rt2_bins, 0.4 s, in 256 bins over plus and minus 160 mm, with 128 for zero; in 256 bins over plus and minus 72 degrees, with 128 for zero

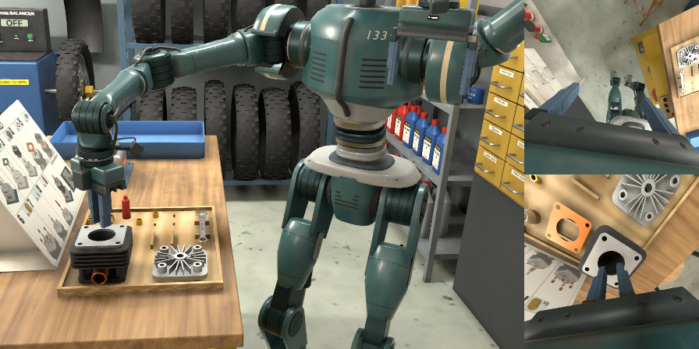R 581 -311 130, 0 0 -100, 13 99 0, 19. L 345 233 440, 0 0 -100, 0 -100 0, 110. Base. Camera 1278 451 617, -81 -46 -36, -51 86 3

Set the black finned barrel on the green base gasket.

0 128 127 102 128 128 128 212 128 128 128 128 128 128 0 128 128 128
